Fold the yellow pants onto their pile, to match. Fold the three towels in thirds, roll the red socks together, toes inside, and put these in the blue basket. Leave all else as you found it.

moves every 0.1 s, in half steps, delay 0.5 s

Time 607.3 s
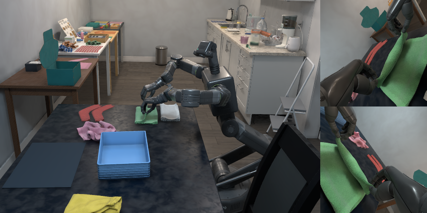C522 R481699777464593500418468453000t517543622i521559625m504557625r488553621l472555609e536649866 L484699721464593499583532455000t517456622i521442625m504445624r488446622l473445609e543642636

L504498501
R502498500
hold
Rt500511496i499489497 Lt500490496i499510497m500502499
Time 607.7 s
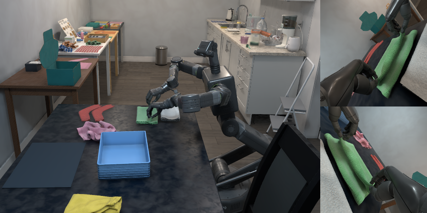C522 R489707778459591500421465450000t517543622i521559625m504557624r488553621l472555609e538654867 L492707721459591499580536452000t517456622i521442625m504445624r488446622l473445609e543648634

R504496501t500507497i499491497m500498499 L502496500t500493498i499508498m500501500
R506494501t499506498i499492497 L504494501t500495498i499507498
R506494501t499503499i499494498m500499500r500501500l500501500 L506494499502500502500t499498499i499505498m500499500r500499500l499498500
R506494501t499497501i500498499m500501500r500504500l500504500 L506494499t499504501i500502499m500498501r500496500l499496500
R506494501500500502500t498488502i500504500m500507501r500508500l500508500 L506494499t499512502i500495500m500492501r500492500l500494500
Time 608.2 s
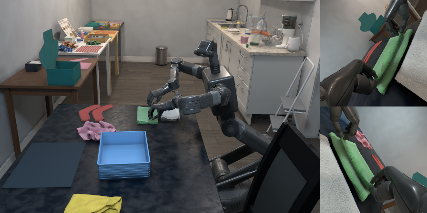C522 R490708778458591500422464449000t517543622i521559625m504557624r488553621l472555609e538656868 L493708721458591499579536451000t517456622i521442625m504445624r488446622l473445609e543649634

R506492501t499491502i500501500m500503501r500506500l500506500 L506492499t499510502i500498500m500496501r500494500l500494500
R508494501t499487501i500507500m500507500r500509500l500509500 L506494499t499513502i500492501m500492501r500491500l499490500
R508492501t500496500i500502500m500501500r500503500l500503500 L506492499t500504500i500498500m500498500r500497500l500495500
R508482501499502494500t500494500i500506500m500506500r500507500l500506500 L509484497501498494500t500506500i500494500m500494500r500494500l500493500
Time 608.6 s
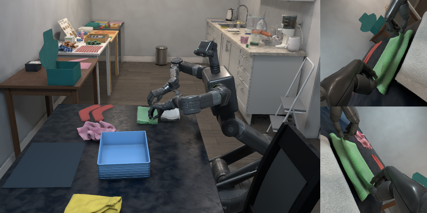C522 R490708778458591500422464449001t517542622i521559625m504557625r488554621l472556609e538655868 L494708721458591499579537451000t516457622i521442625m504444624r488446622l472444609e543649634

R508470503498504488500t500499500i500501500m500502500r500502500l500502500 L509472495502496486500t500501500i500499500m500499500r500499500l501499500e511466498
R509462506497504483500t500496500i500504500m500504500r500504500l500504500 L509464495503496482500t500504500i500496500m500496500r500496500l500496500e515456496
R505464505499504484500t500498500i500502500 L507462495503496484500
R471464493500496486500 L486462488502490486500l500498500
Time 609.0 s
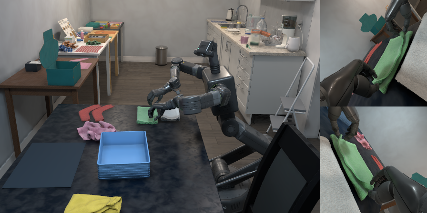C522 R492707778458591500422463449017t515530624i521563625m504563625r488563621l472565609e539655869 L495707721457590500579537451018t515470624i521437625m504437625r488437622l472435609e544649633

R433466477502484488500t500499500m500501500r500501500 L457462475504486490500l500499500
R406464469502478490500e473464467 L438460468505482493500r500499500
R404464468501478492500e468464458 L437460465505482495500e508480503
R406462469501478494500e467470456 L438460468505482495500
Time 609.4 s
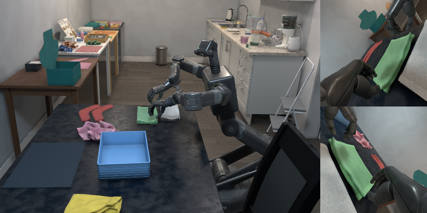C522 R493701779466594499418470451025t515527624i521567625m504567625r488567621l472569609e540651869 L496702720466594500583530454025t515473624i521434625m504433625r488433622l472431609e546644633

R407462471501478494500i500501500m500501500r500501500l500501500e465476452 L440458468505482495500i500499500
R407462471501476494500e459482441 L440460468503480494500
R407464471501478492500 L438460468503480494500
R406466469501478492500 L438460468505482495500
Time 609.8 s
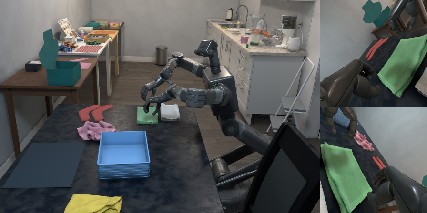C522 R480695774474596498421477443027t515526624i521568625m504568625r488568621l472570609e537644866 L488694715472596500589526463028t515474624i521432625m504432625r488432622l472430609e549639632

R406468470501478492500t500499500 L440462468505482493500t500501500m500499500r500499500l500499500
R409466471501478494500 L442462470505482495500
R413466474501480494500 L444462473503482494500
R438474482501484496500 L461472479503488496500
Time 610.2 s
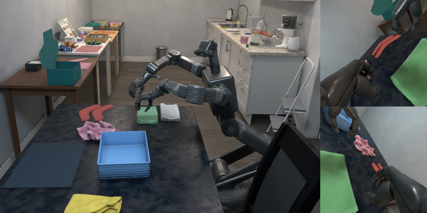C522 R461688768479598495430482431028t515526624i521569625m504569625r488569622l472571609e530638856 L475687708477597499594523476028t515474624i521431625m504432625r488431622l472430609e549635633

R473488494 L484486489
hold
hold
R501496504
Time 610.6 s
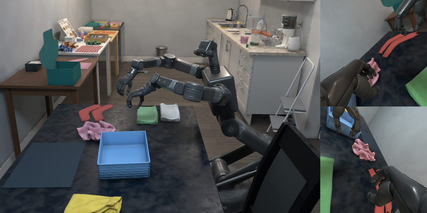C522 R442682762487599493441487421029t515525624i521569625m504569625r488569622l472571609e520642840 L463680702481598500598519489029t515475624i521431625m504431625r488430622l472429609e546632636

hold
hold
L495500503500502502500t500501500i500499500m500499500r500499500l500499500e497494506
L472512508501508508500t500503500i500497500m500497500r500497500l500497500
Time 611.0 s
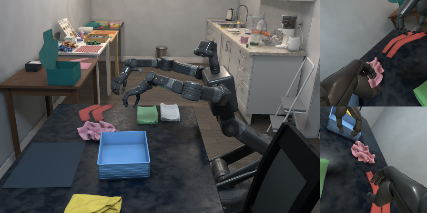C522 R436680760488599493445488417029t515525624i521569625m504569625r488569622l472571609e516644829 L459677700483598500598517493029t515475624i521431625m504431625r488430622l472429609e545632638

L445528511500518512500
L427540512501524516500t500505500i500495500m500495500r500495500l500495500
L423540514501524518500t500503500i500498500m500498500r500498500l500497500
L425540514503524519500t500506500i500494500m500494500r500494500l500494500
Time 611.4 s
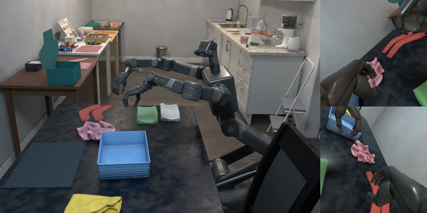C522 R436680760488599493445488418029t515525624i521569625m504569625r488569622l472571609e516644829 L459677700482598500598518493029t515475624i521431625m504431625r488430622l472429609e545632638

L427538514503524519500t501502500i500498500m500498500r500498500l500498500e463536526
L425540512503526519500t501507500i500493500m500493500r500493500l500494500e460532534
L425538514501526518500t500502500i500498500m500498500r500499500l500498500
L431536513501522516500t500507500i500493500m500493500r500494500l501495500
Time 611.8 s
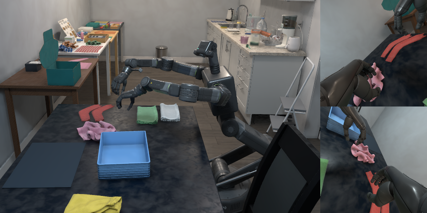C522 R436680760488599493445488418029t515525624i521569625m504569625r488569622l472571609e516644829 L447683702475597503595526481037t514479624i521427625m504427625r488426622l472424609e541635640

L437532512502520514500t500506500i500495500m500495500r500495500l500495500
L448532506502516512500i500495500l500495500
L468534499e481564519
L483540493
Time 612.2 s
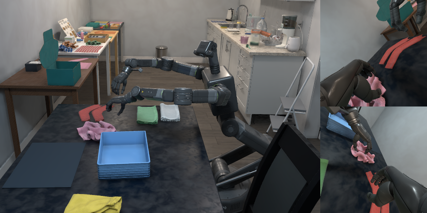C522 R436679760488599493445488418029t515525624i521569625m504569625r488569622l472571609e516644829 L432692704465593510586537465048t515484624i521422625m504422625r488421622l472419609e534642645

L489542492
L493534495
L498520500500500502500
hold
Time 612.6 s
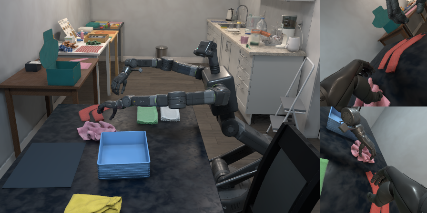C522 R436680760488599493445488418029t515525624i521569625m504569625r488569622l472571609e516644829 L419699706459590516578544455060t515490624i521416625m504416625r487416622l472413609e527650652

L504496503
hold
hold
L502502500
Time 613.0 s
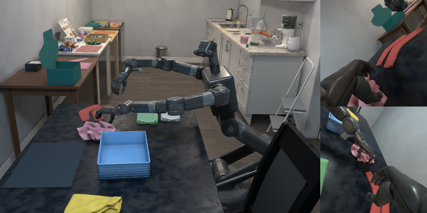C522 R436680760488599493445488418029t515525624i521569625m504569625r488569622l472571609e516644829 L416707705458589516578545455060t515491624i521416625m504416625r487415622l472413609e525659654

L500506500
L502508500
L504504503
L516500513
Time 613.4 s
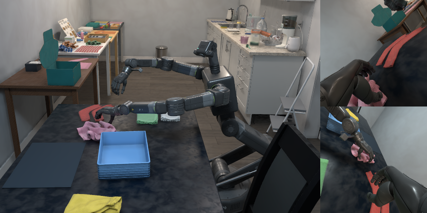C522 R436679760488599493445488418029t515525624i521569625m504569625r488569622l472571609e516644829 L416707705457589516577545455060t515491624i521416625m504416625r487415622l472413609e525660654

L531498523
L540498531e506476489
L543498533
L543500533
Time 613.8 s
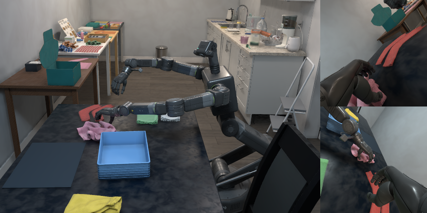C522 R436680760488599493445488418029t515525624i521569625m504569625r488569622l472571609e516644829 L416709704458589516577545455060t515491624i521416625m504416625r487415622l472413609e525661654

L542498529
L543498521
L544498513
L547498508
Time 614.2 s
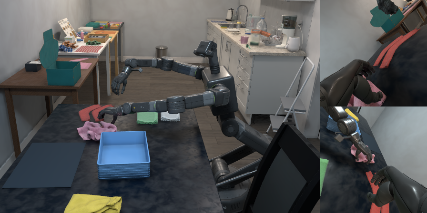C522 R436679760488599493445488418029t515525624i521569625m504569625r488569622l472571609e516644829 L421709709457589516577545455060t515491624i521416625m504416625r487415622l472413609e526657653

L548498506
L548498506
L546496505t500499500i500502500m500501500r500501500l500501500
L536476504e512486486
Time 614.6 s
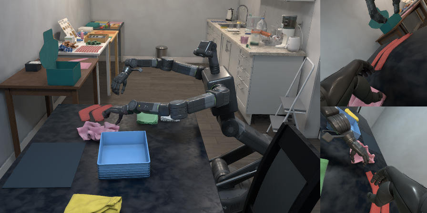C522 R436679760488599493445488418029t515525624i521569625m504569625r488569622l472571609e516644829 L429709714457589516577545455060t515491624i521416625m504416625r487415622l472413609e529662648

L522456500498498498500t500496500m500502500r500502500l500501500
L513454496495490491500m500501500r500506500l500506500
L511476496491480482500t500491500i500504500m500502500r500506500
L507488497489474478500t500496500m500504500r500503500l500502500
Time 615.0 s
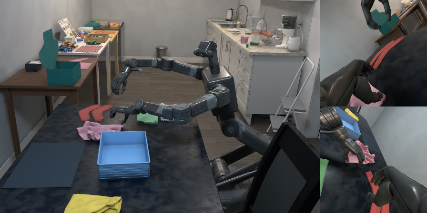C522 R436679760488599493445488418029t515525624i521569625m504569625r488569622l472571609e516644829 L438709715457589516577545455060t515491624i521416625m504416625r487415622l472413609e534666643

L507490497487470478500t500496500i500505500m500505500r500505500l500503500
L507490495487470478500t500497500i500505500m500505500r500505500l500503500
L507490493487472478500t500497500i500505500m500507500r500505500l500505500
L507490493487472478500t500497500i500505500r500505500
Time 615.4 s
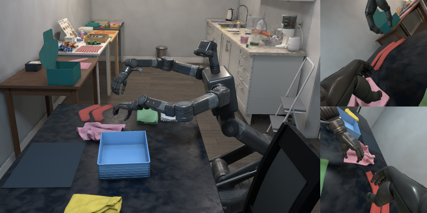C522 R436679760488599493445488418029t515525624i521569625m504569625r488569622l472571609e516644829 L443703714460591513581541458055t515487624i521417625m504417625r488419622l472417610e536661640

L507490495487472480500t500497500i500505500m500505500r500505500l500503500
L505494497490480486500t500497500i500505500m500505500l500504500
Lt500496500
Lt500496500l500503500
